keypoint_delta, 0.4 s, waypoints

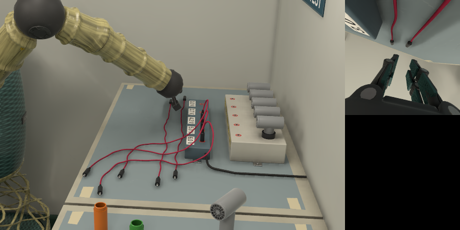R 10 555 1667, 3 35 94, -100 6 1, 31. Camera 627, 1 37 93, 100 -3 0

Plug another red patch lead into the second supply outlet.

R500551502506490502506485506
